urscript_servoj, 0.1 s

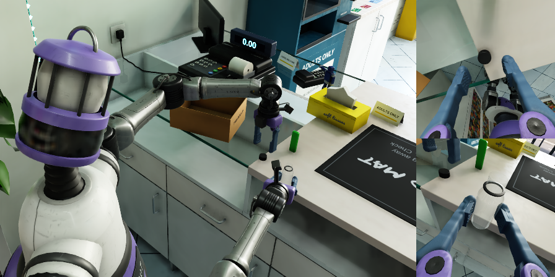R joints 63 -23 -64 45 -124 24 -10, 585 330 53, 43 85 -31, 89 -45 0, 33. L joints 93 62 -86 72 -90 95 51, 544 501 66, 3 -2 -100, 65 -76 3, 52. Torso joints 269. Camera 274 -612 877, 6 81 -58, 100 -4 4
servoj([1.1012, -0.4003, -1.1102, 0.7771, -2.1697, 0.4104, -0.1681]) # right
rq_move(172) # right
servoj([1.6221, 1.0831, -1.5055, 1.2650, -1.5711, 1.6538, 0.8869]) # left
rq_move(123) # left
set_torso([0.269])

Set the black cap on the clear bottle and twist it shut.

servoj([1.1009, -0.3991, -1.1101, 0.7788, -2.1699, 0.4109, -0.1678]) # right
rq_move(187) # right
servoj([1.5990, 1.0728, -1.5179, 1.2512, -1.5866, 1.6448, 0.9268]) # left
